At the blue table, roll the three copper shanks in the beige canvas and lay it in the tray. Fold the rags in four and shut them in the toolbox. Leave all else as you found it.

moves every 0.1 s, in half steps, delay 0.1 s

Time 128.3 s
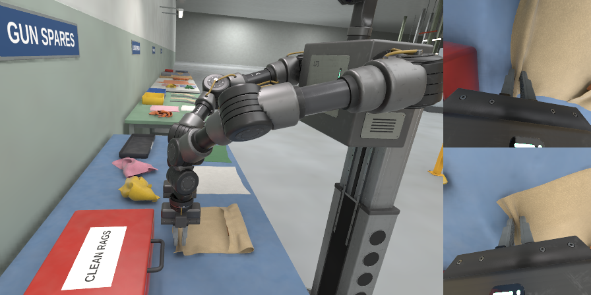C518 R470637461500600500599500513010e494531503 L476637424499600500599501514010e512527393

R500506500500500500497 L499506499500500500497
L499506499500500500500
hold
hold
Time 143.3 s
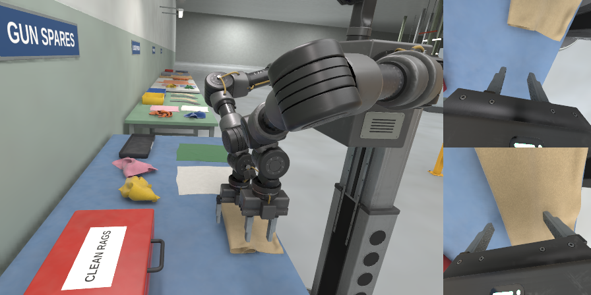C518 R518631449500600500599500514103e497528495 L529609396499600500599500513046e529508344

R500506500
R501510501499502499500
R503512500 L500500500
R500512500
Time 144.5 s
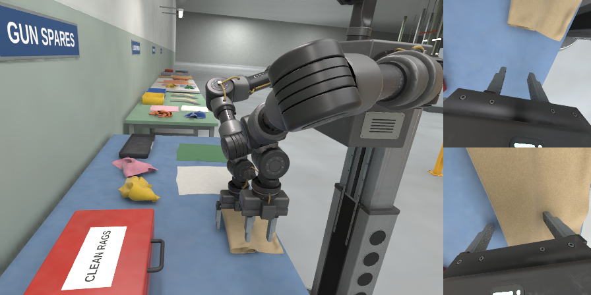C518 R519637449500600500599500513103e498533495 L529609396499600500599500513046e529508344

hold
R500500500500500500494
hold
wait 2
R500500500500500500495
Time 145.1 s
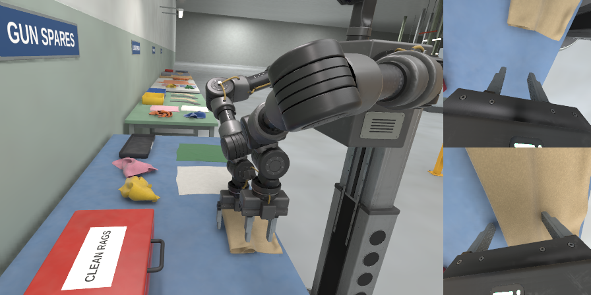C518 R519637449500600500599500513093e498533495 L529609396499600500599500513046e529508344

hold
R500500500500500500495
hold
hold
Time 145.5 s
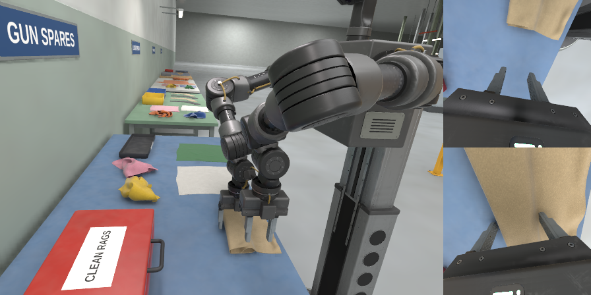C518 R519637449500600500599500513088e498533495 L529609396499600500599500513046e529508344

hold
R500500500500500500494
hold
hold
hold
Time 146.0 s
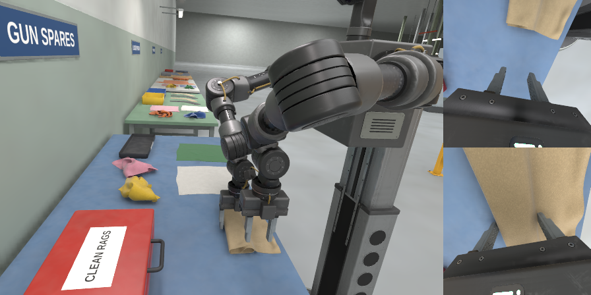C518 R519637449501600500599499513082e498533495 L529609396499600500599500513046e529508344

R500500500500500500495
hold
hold
hold
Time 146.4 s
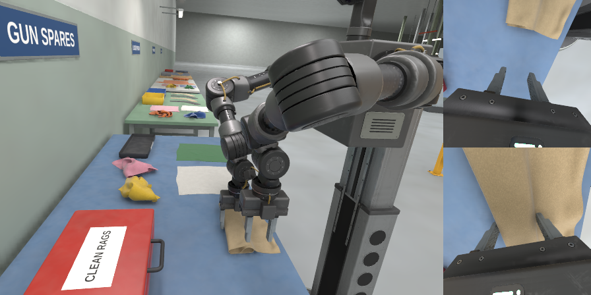C518 R519637449501600500599499513077e498533495 L529609396499600500599500513046e529508344

R500500500500500500492
hold
hold
hold
R500500500500500500496
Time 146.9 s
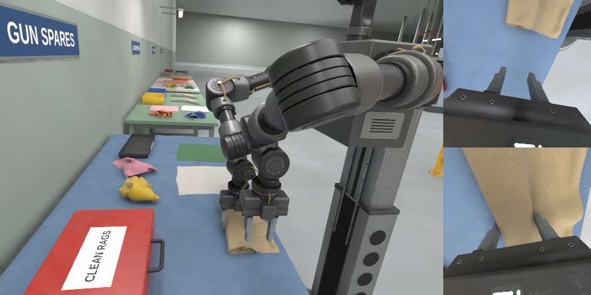C518 R519637449501600500599499513069e498533495 L529609396499600500599500513046e529508344

hold
hold
hold
R500500500500500500494
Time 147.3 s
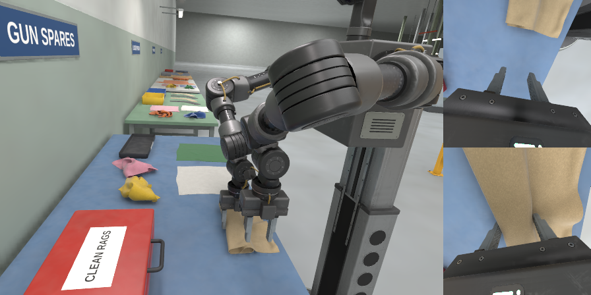C518 R519637449501600500599499513065e498533495 L529609396499600500599500513046e529508344

hold
hold
hold
R500500500499500501493
hold
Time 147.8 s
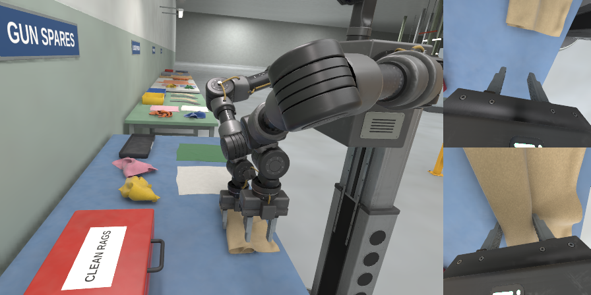C518 R519637449500600500599500513059e498533495 L529609396499600500599500513046e529508344

R500500500500500500500
hold
R500500500501500499490
hold
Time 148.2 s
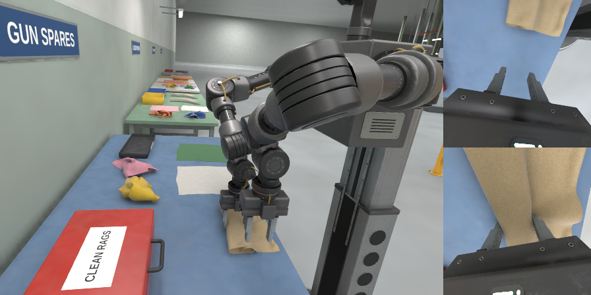C518 R519637449500600500599500513059e498533495 L529609396499600500599500513046e529508344

R500500500500500500500
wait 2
R501498501
R500496500
R499490501
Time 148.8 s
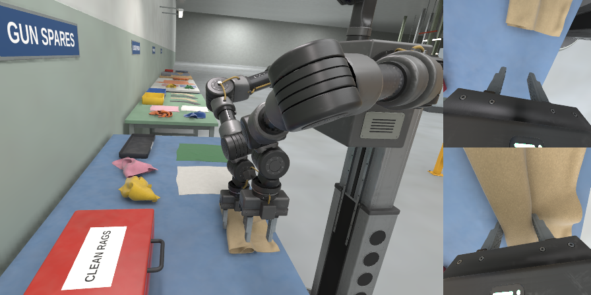C518 R519637449500600500599500513059e498533495 L529609396500600500599500513046e529508344

R499486501
R500484500
R503486500
R503486500
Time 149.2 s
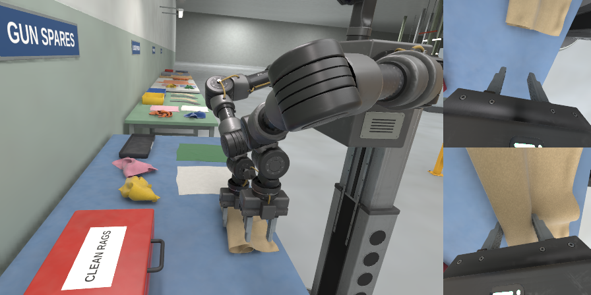C518 R519633449501600500599500513054e497531495 L529608396499600500599501513046e529508344

R500490500500500500490
R497490500500500500490
R499488501500500500490
R500488500500500500490
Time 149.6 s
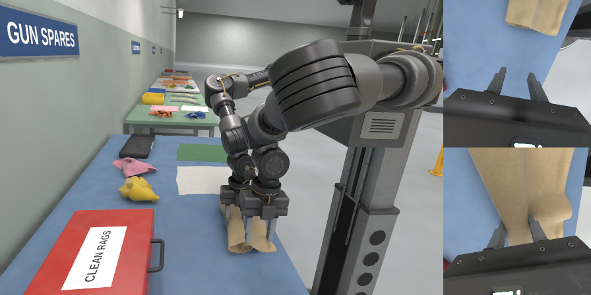C518 R518632449500600500599500513039e497529496 L529609396500600500599500513046e529508344

R501492501500500500490
R500496500
hold
hold
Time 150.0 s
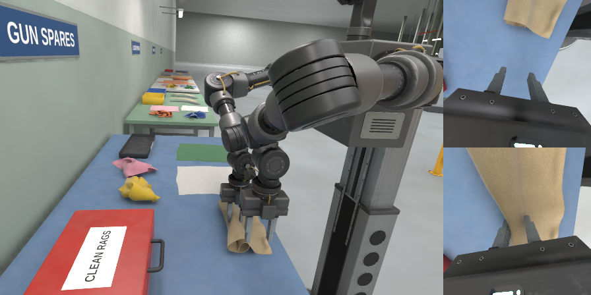C518 R519631449500600500599500513029e497528496 L529609396499600500599500513046e529508344

hold
hold
hold
hold
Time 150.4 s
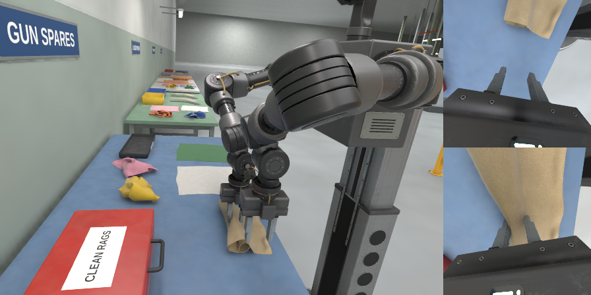C518 R519631449500600500599500513029e497529496 L529609396499600500599500513046e529508344

hold
hold
hold
hold
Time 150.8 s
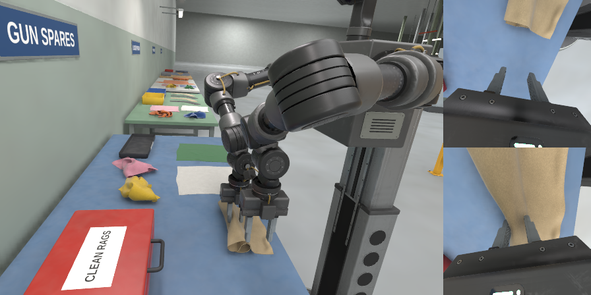C518 R519631449500600500599500513029e497529496 L529609396499600500599500513046e529508344

hold
hold
hold
hold
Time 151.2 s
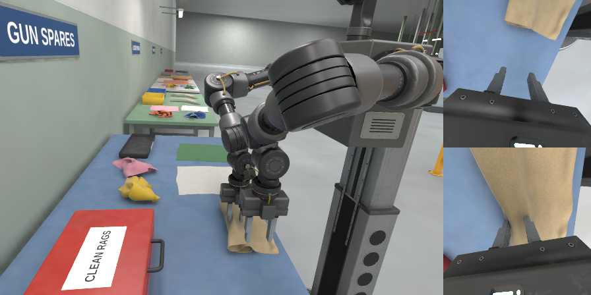C518 R519631449500600500599500513029e497529496 L529609396499600500599500513046e529508344

R500494500500500500504 L497506509500500500505
R500488500500500500509 L496514518500500500514
R499480501 L492524528
R500478503500500500506 L491528536500500500511
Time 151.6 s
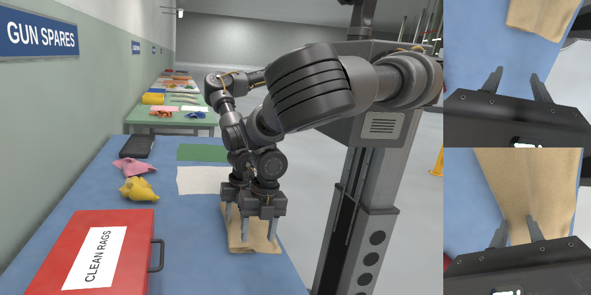C518 R519628449500600500599500513044e496527496 L528612400500600500599500513067e527510347

R500480503 L488528538
R499484504500500500514 L488528538500500500508
R497490511 L488526536
R498494520500500500515 L491524536500500500508
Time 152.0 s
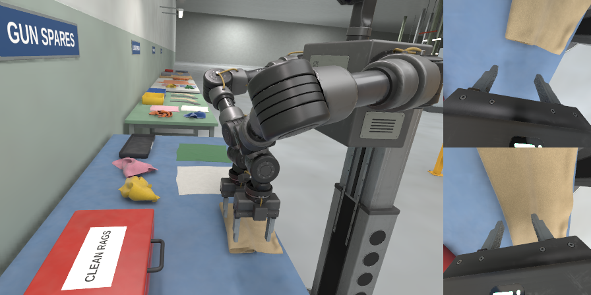C518 R518625450500600500599500513065e495525497 L526617407500600500599500514084e522516354

R495498534 L492520534
R494498547500500500515 L492520534500500500508
R491500558 L492518534
R491500561500500500513 L491518533500500500507
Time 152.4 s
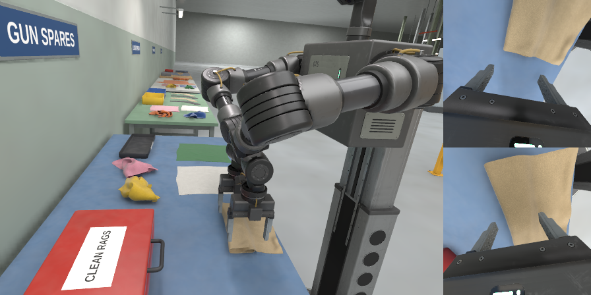C518 R517625458500600500599500513087e492525504 L524621413500600500599500514094e519520361

R491500561e484492551 L492518531
R493500557e487490548 L491520530e487514534
R494504552 L492520528
R494508550 L494520527
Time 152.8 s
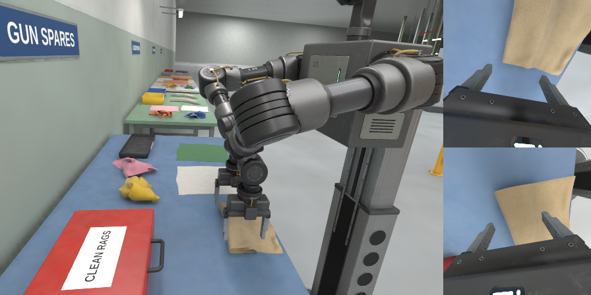C518 R516625469500600500599500513100e490523514 L522624419500600500599500513101e517523368

R495512540 L495516523
R496508527500498500500 L496510516
R497504511 L497504509
R499502504 L500502503
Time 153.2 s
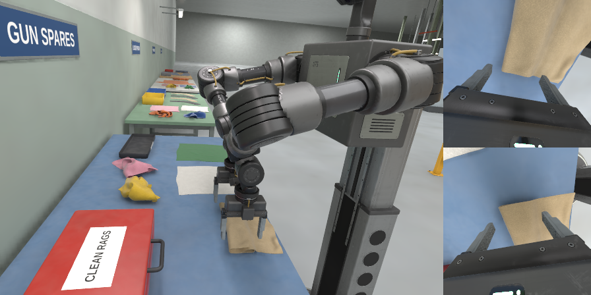C518 R515627475500600500599500513100e489524520 L522627423500600500599500514101e516525371

hold
hold
hold
R500504503 L501504499
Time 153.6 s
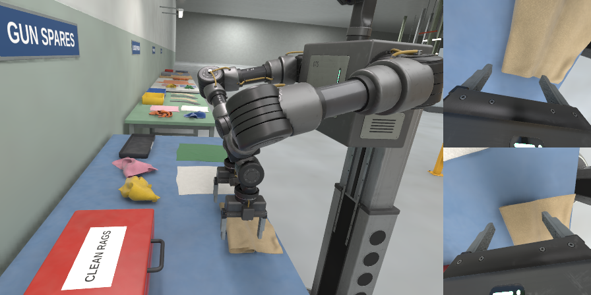C518 R515627475500600500599500513100e489525520 L522627423500600500599500514101e516525371

R502510504500500500497 L503510497500502500497
R502516507 L504518496
R502520507 L506522497
R502524507 L504524498
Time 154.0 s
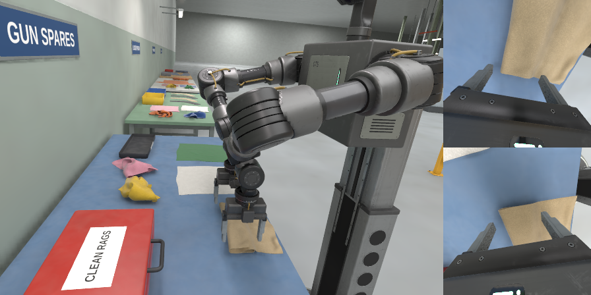C518 R515630476500600500599500513097e489527521 L522630422500600500599500513098e517527371

R502526504500502500500 L501524499
R501526501 L501526499
R500524500 L500524500
R501518499 L500520500
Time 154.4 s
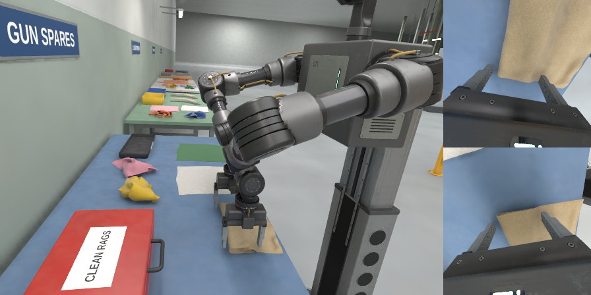C518 R515635477500600500599500512097e491531522 L522635422500600500599500513098e518531371

R500512500 L500514500
R500508500
L500502500
hold
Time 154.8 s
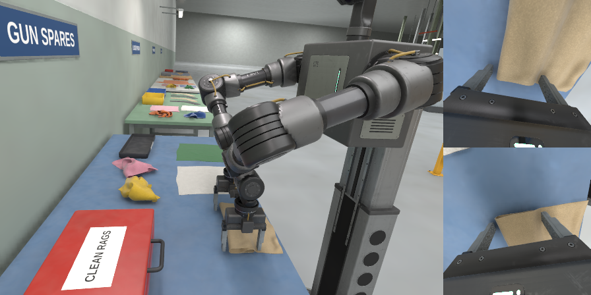C518 R515637477500600500599500512097e491532522 L523637422500600500599500513098e518533371

hold
R500498500500500500492 L500500500500500500492
hold
hold
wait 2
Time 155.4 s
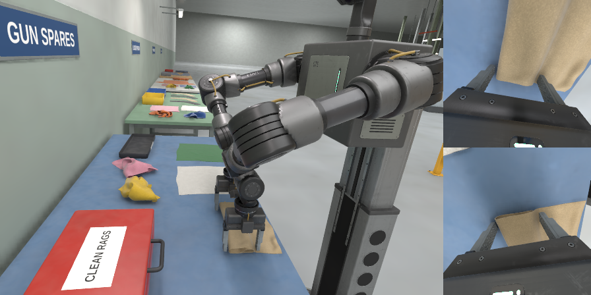C518 R515637477500600500599500512089e491532522 L523637422500600500599500513090e518533371

hold
R500500500500500500494 L500500500500500500493
hold
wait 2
R500500500500500500493 L500498500500500500490
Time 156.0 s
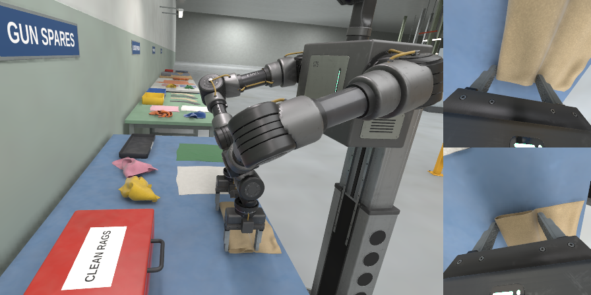C518 R515637477500600500599500512083e491532522 L523637422500600500599500513083e518533371

L500498500500500500490
L500500500500500500503
hold
hold
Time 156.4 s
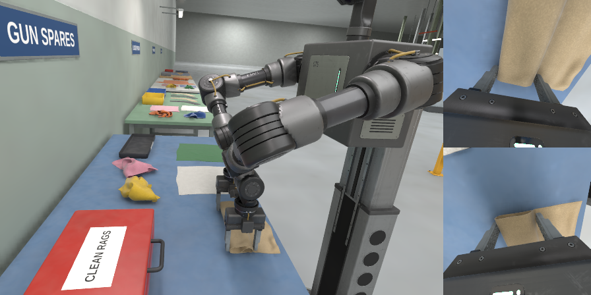C518 R515637477500600500599500512076e491532522 L523637422500600500599500513076e518533371

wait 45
R503500500500500500490 L501498501500500500490
R503500500500500500490 L501498501500500500490
R500500500500500500490 L500500500500500500490
hold
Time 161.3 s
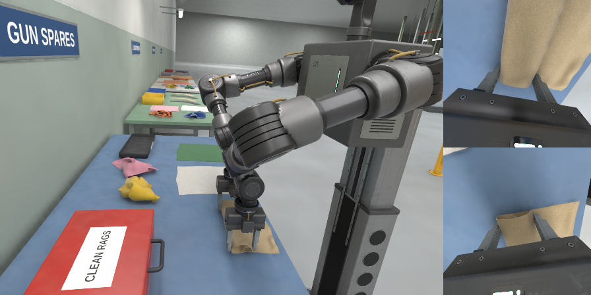C518 R515637477500600500599500512066e491532521 L523637422500600500599500513066e518533371

R500500500500500500503 L500500500500500500503
hold
R500500500500500500494 L500500500500500500490
R500500500500500500490 L500500500500500500490
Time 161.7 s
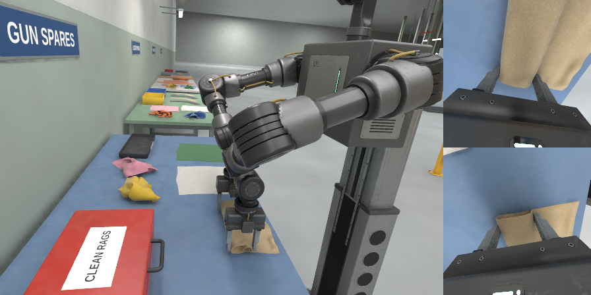C518 R515637477500600500599500512069e491532522 L523637422500600500599500513069e518533371

R500500500500500500490 L500500500500500500490
R500500500500500500503 L500500500500500500503
R500500500500500500494 L500500500500500500495
hold
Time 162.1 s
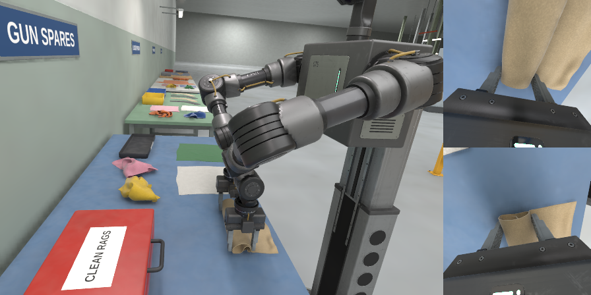C518 R515637477500600500599500512062e491532522 L523637422500600500599500513062e518533371

R500500500500500500490
hold
R500500500500500500503
hold
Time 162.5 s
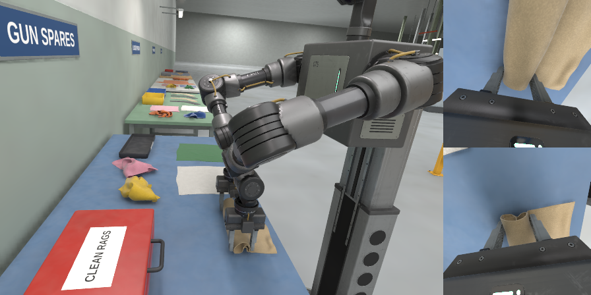C518 R515637477500600500599500512052e491532522 L523637422500600500599500513054e518533371

R501500501500500500494 L500500500500500500492
R501500501500500500490
R500500500500500500490
R500500500501498501504
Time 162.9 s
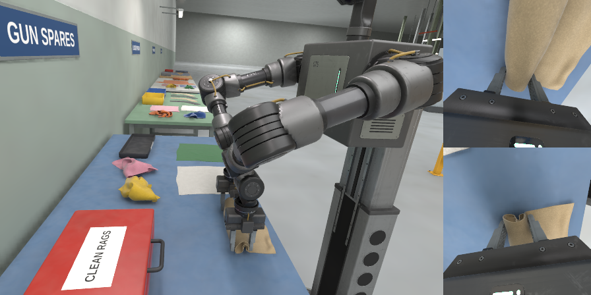C518 R515637477500600500599500512047e491532522 L523637422500600500599500513046e518533371

R500500500501498501496 L500500500500500500494
R500500500500500500500
hold
hold
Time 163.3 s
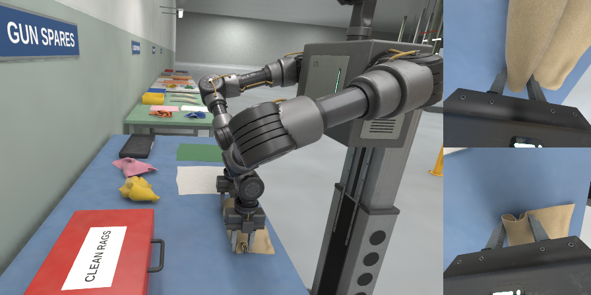C518 R515637477500600500599500513048e491532521 L523637422500600500599500513040e518533371

hold
hold
hold
hold
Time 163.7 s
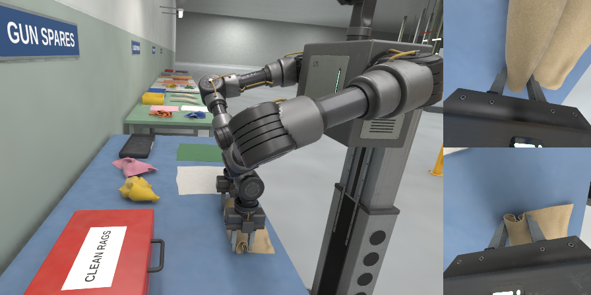C518 R515637477500600500599500513040e491532521 L523637422500600500599500513040e518533371

R500498500500500500492 L500500500500500500492
hold
hold
hold
